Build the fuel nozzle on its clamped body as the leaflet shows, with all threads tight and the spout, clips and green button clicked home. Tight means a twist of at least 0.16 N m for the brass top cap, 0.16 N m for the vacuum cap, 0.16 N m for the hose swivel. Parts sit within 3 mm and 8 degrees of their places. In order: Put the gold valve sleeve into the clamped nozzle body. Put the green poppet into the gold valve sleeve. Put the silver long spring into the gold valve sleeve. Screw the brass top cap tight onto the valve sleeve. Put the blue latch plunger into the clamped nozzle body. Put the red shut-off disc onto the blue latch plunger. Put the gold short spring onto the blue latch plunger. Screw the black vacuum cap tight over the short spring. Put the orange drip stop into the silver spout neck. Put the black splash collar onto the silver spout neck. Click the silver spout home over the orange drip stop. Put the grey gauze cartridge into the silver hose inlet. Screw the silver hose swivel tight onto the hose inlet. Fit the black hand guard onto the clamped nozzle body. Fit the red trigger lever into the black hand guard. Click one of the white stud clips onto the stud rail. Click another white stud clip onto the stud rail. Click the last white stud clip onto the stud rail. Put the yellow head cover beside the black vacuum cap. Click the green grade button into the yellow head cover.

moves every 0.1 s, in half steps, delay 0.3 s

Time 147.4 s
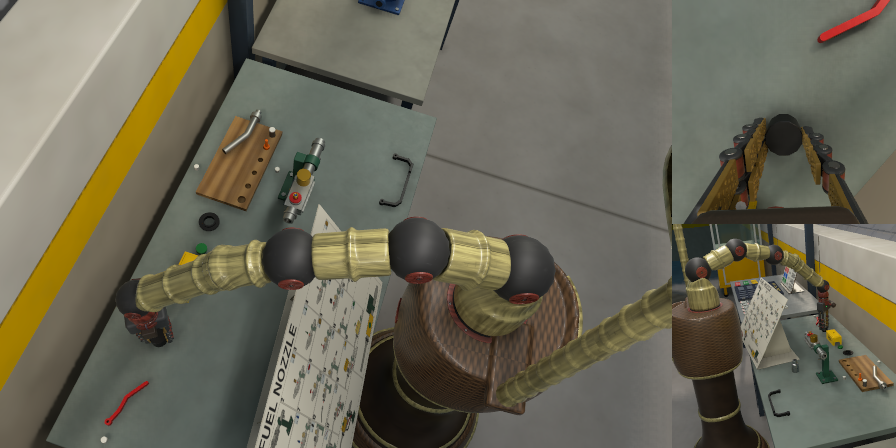C563 R419880358499600500404499471041e504746358

R570438564499492498500
R584440579499490498500
R589440582500490497500
R591440584500490497500
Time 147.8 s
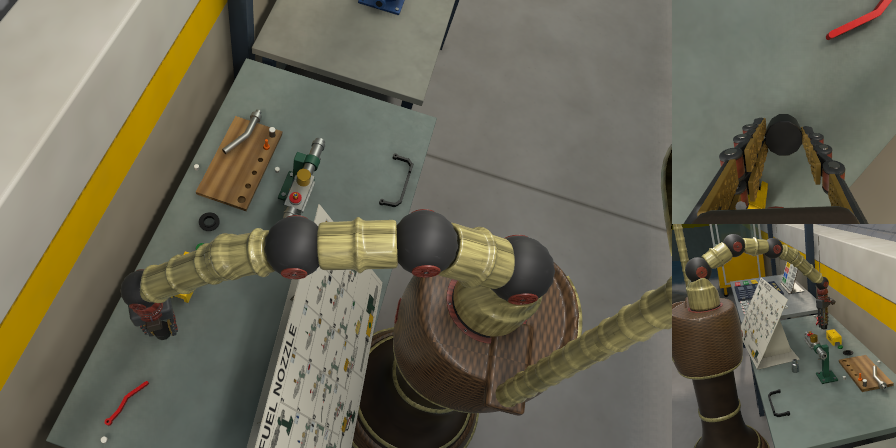C563 R426871364499600500405499469041e508730363

R591440584502488499500
R592442583502488499500
R592440586500488497500
R592440586500488497500
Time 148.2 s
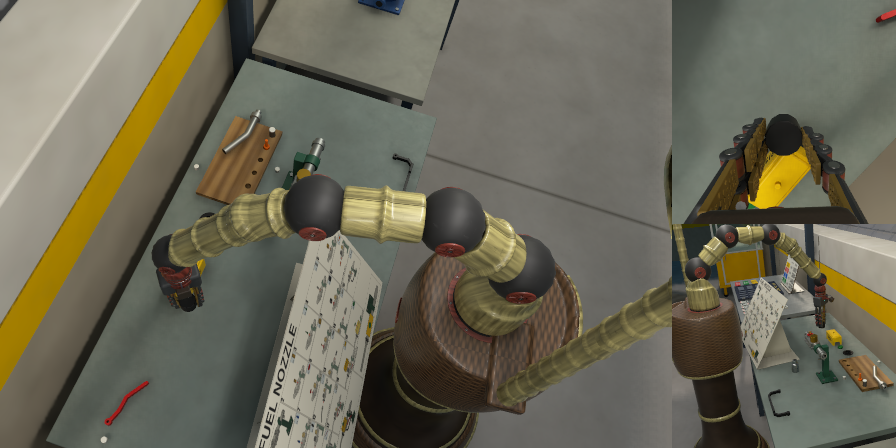C563 R443860381499600499407499462041e517711373

R592438588500488497500
R593440587500488497500
R592438586502488499500
R592440586502488499500
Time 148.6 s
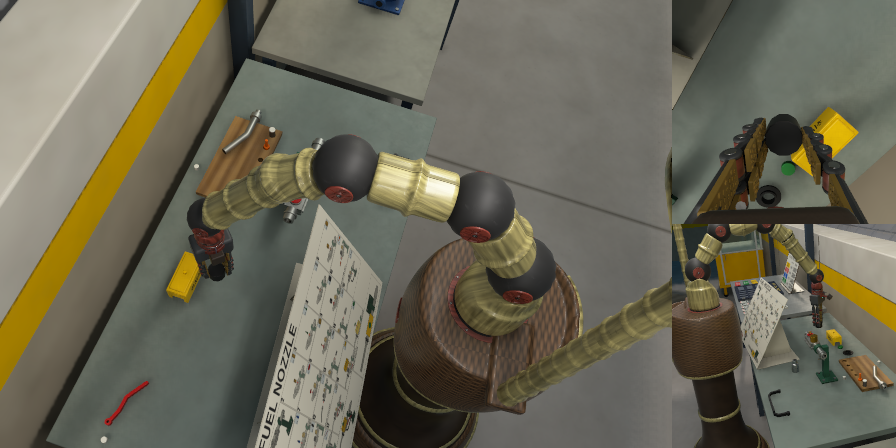C563 R460848398499600499411498455041e529696382

R592440586500488497500
R590440587500488497500
R589440588500488497500
R586442585502488499500
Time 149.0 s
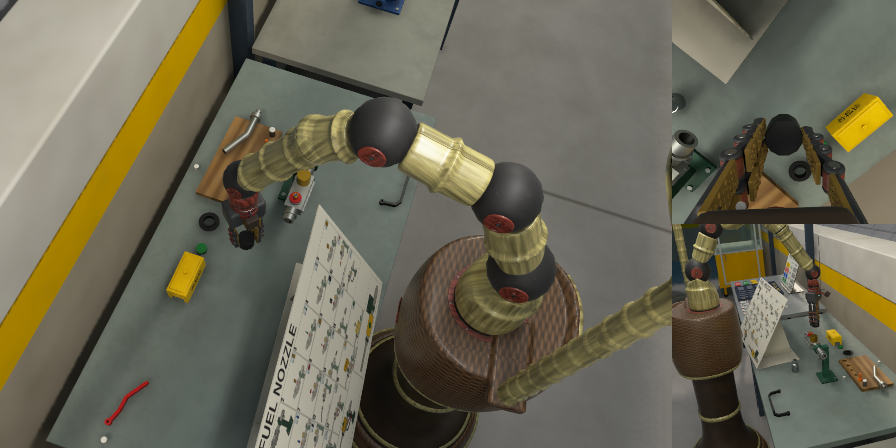C563 R476838413498600500414498448041e539686389

R584446582502488499500
R571460569502490499500
R551482549500494497500
R528502529500496497500
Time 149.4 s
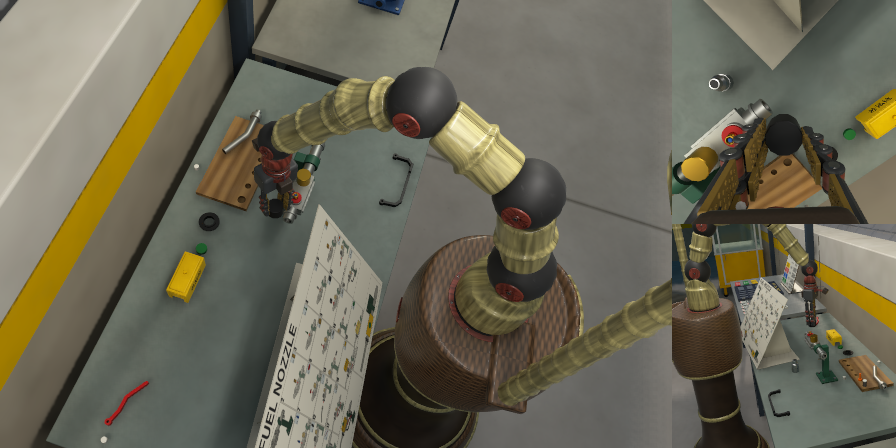C563 R496826433499600499420498441041e556675397

R511514511
R501512502
hold
hold
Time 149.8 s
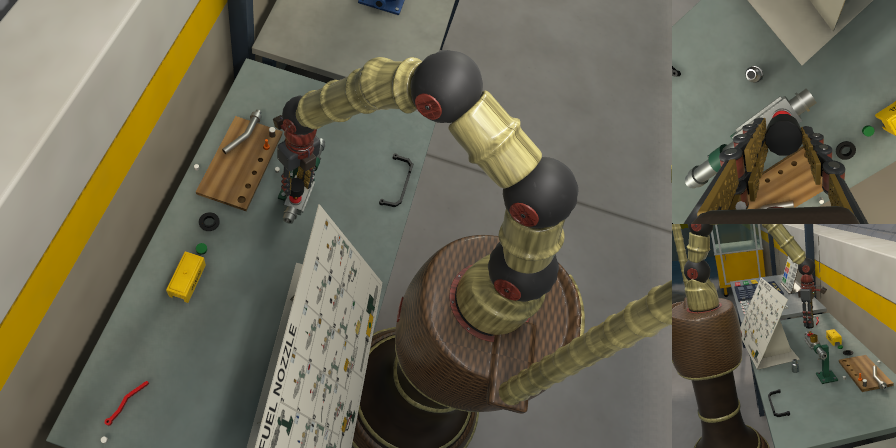C563 R504823442499600499422499437041e559674400

hold
hold
R500508497
R499518496499500498500
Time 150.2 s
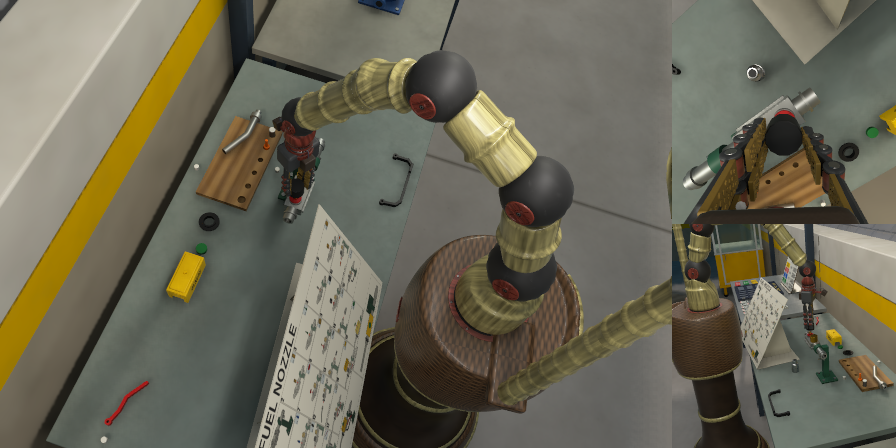C563 R504825443500600499422499437041e558675401

R498526497492500493500
R497524502488500491500
R498520504489500493500
R501514502494500495500
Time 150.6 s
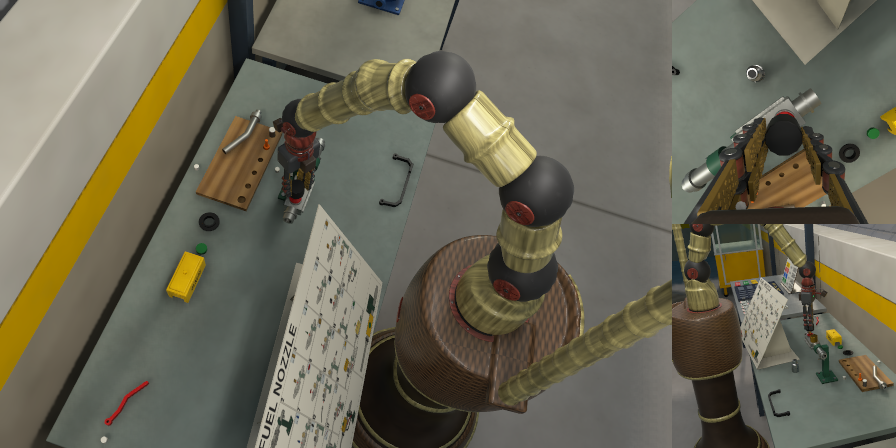C563 R504827442501600498422500437041e556678403

R503508498
R504504495500500500500
R504500492
R505498491501500502500
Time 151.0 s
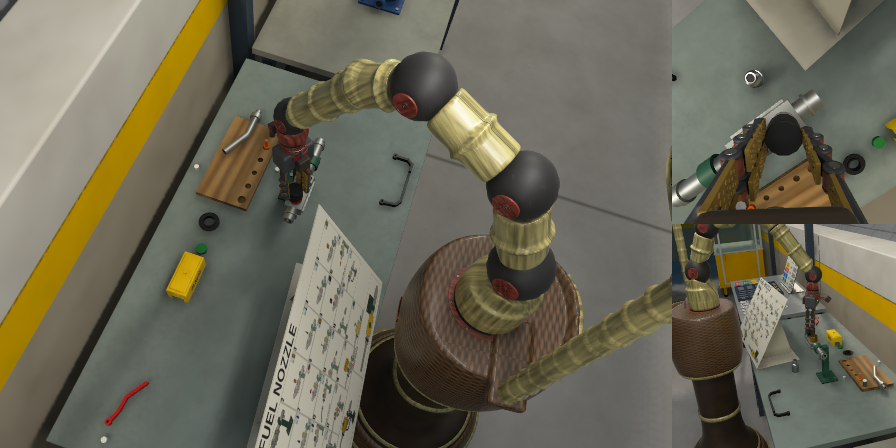C563 R503832443506600492422500437041e553682406

R505498491506500505500
R507500492512500509500
R503500498
R498498501501500502500
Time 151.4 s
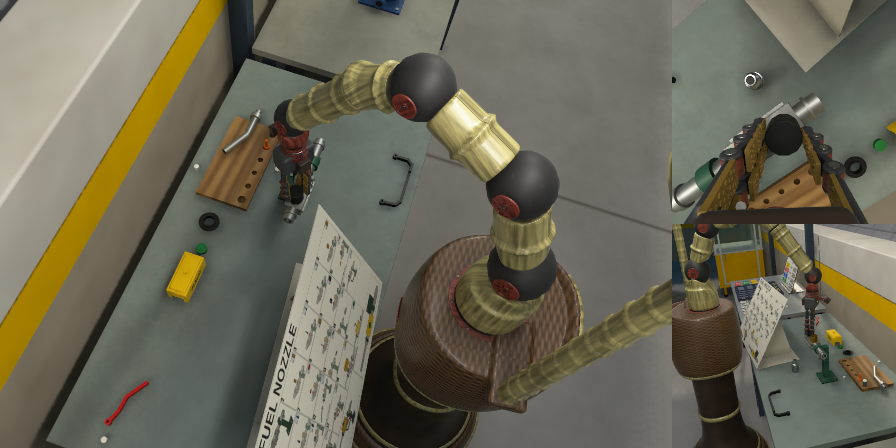C563 R504833442505600493422499437041e553682405

R495500504495500496500
R498502501495500496500
R502502499
R505498496
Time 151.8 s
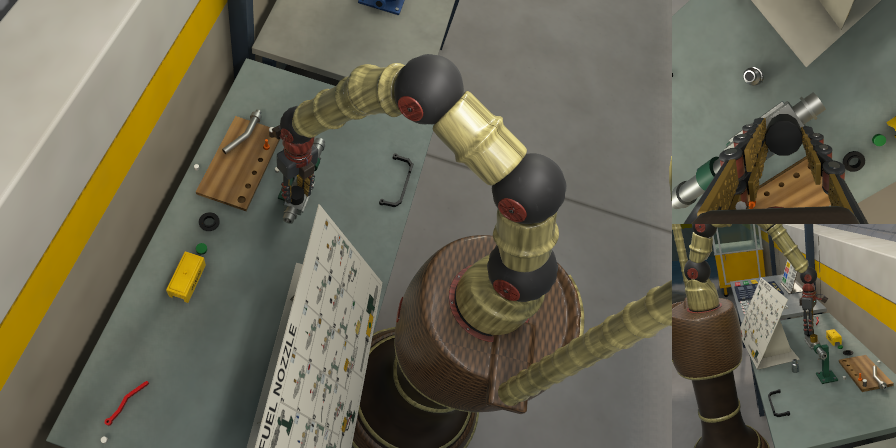C563 R504833442502600497422499437041e554681404

R505500494505500504500
R505500494508500507500
R505500494508500507500
R503500498505500504500
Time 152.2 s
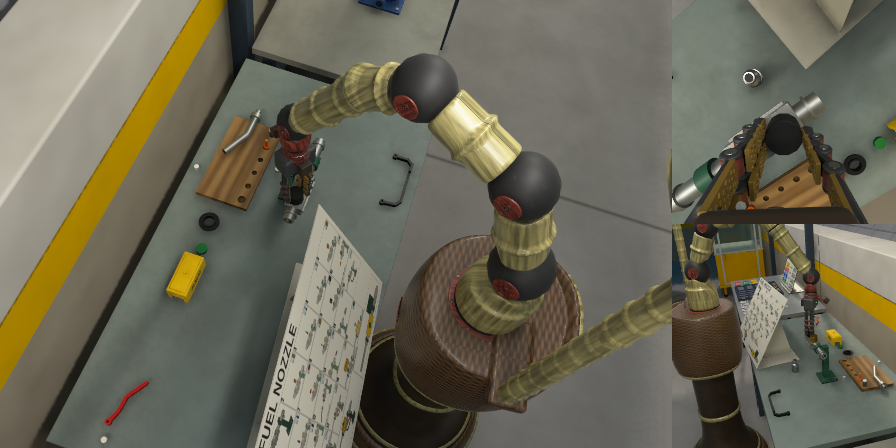C563 R504834442503600495422499437041e554681405

hold
R503502498
hold
hold
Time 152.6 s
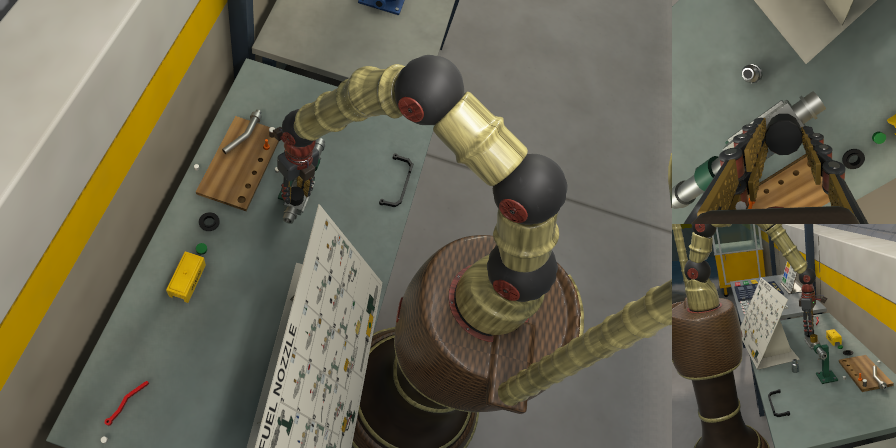C563 R504834442499600500422499437041e555680403

R503502498500546500490
R503502498500594500500
R503502498500620500500
R503502498500620500500
R502502496498622501500
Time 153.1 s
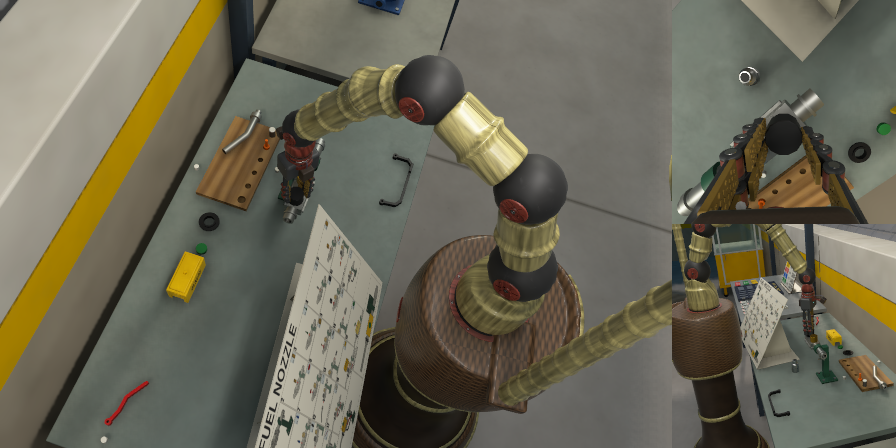C563 R504834442499600500407499463041e555680403

R500502497498622501500
R500502497498622501500
R500502497498622501500
R499502498498622501500
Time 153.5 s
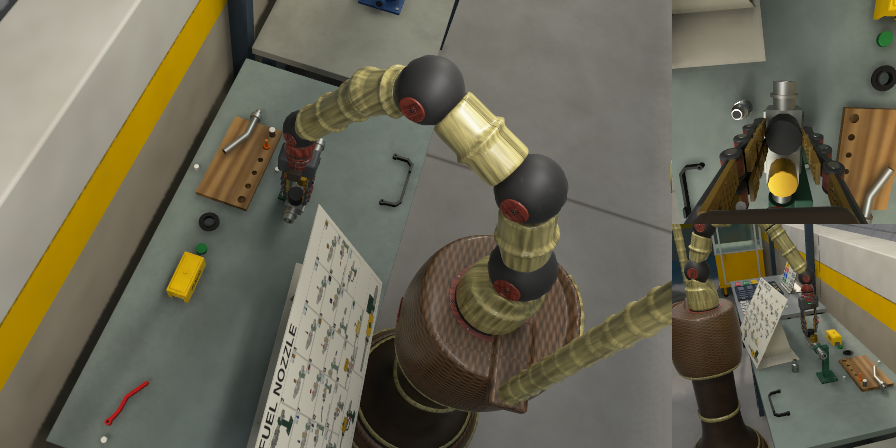C563 R505834442500600500410499544040e555680403

R499502498498622501500
R499502498498622501500
R499502498498622501500
R497502500500622503500
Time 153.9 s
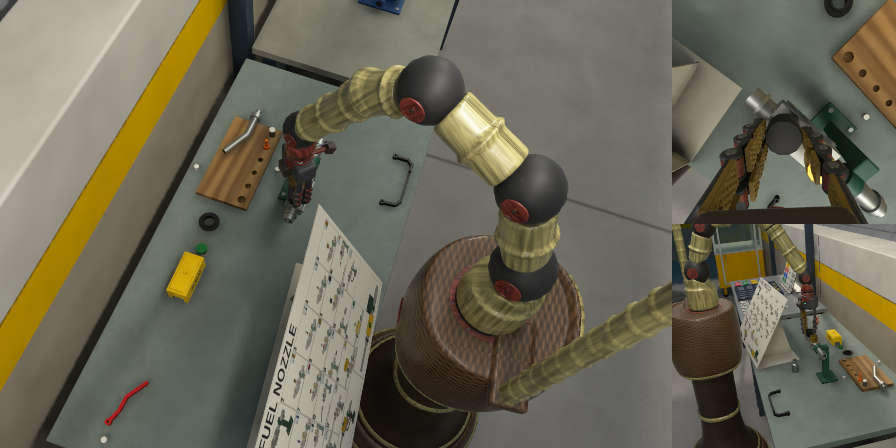C563 R505834442500600501472500596040e554680403

R497502500500622503500
R498502501498622504500
R498502501500622503500
R498502501500622503500
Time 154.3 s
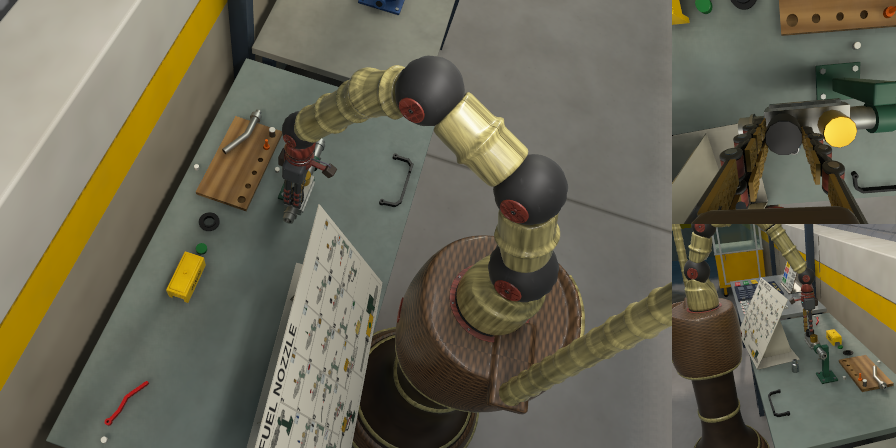C563 R505834441500600500553499585040e554680403

R500502503500622503500
R500502503500622503500
R500502503500622503500
R500502503500622503500
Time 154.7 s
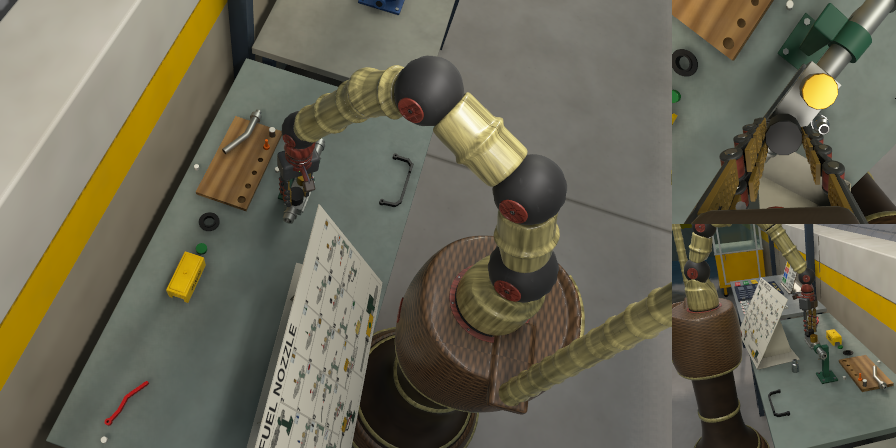C563 R505834441500600500596500527040e554680403

R502502503500622503500
R502502503500622503500
R502502503501624502500
R504502502501622502500
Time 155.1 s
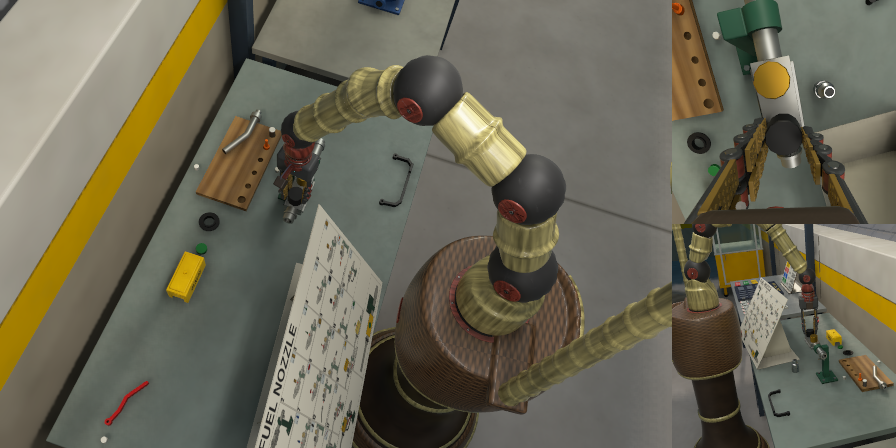C563 R504834441500600500579500438040e554680404

R504502502501622502500
R504502502500622500500
R503502500500614500500
R504502499500576500500
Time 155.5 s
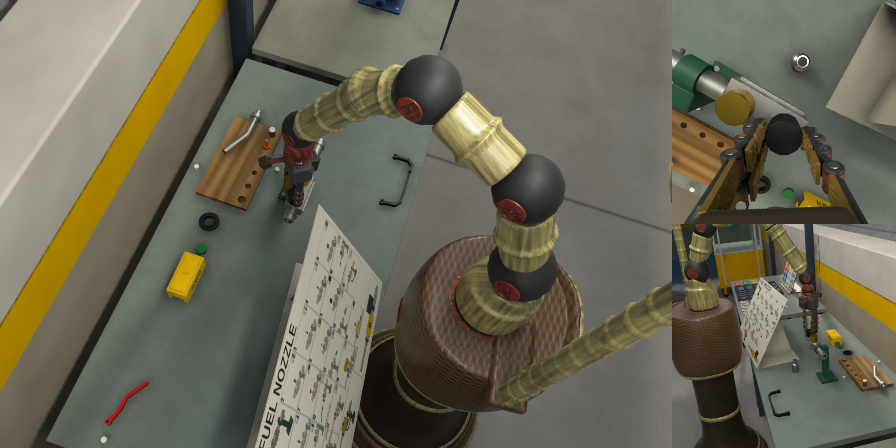C563 R504834442500600500506500400040e554680404

hold
hold
R504502499500502500500
hold
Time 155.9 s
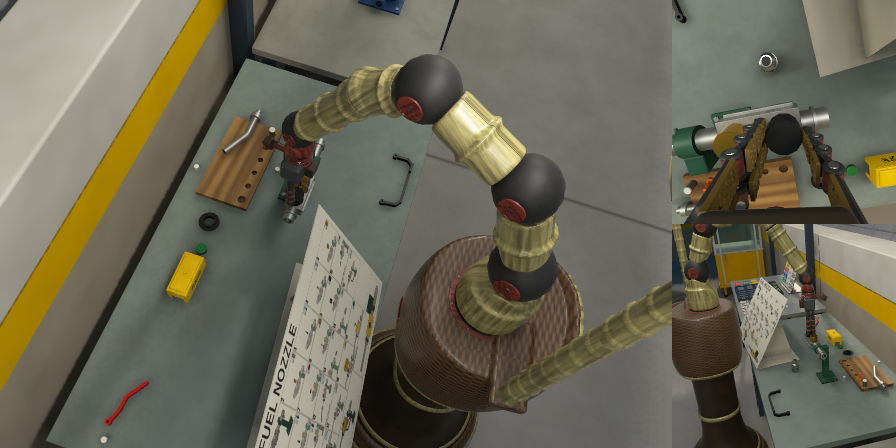C563 R504834442500600500454500411040e554680404

hold
R504502499500500500510
R504502499500500500507
hold
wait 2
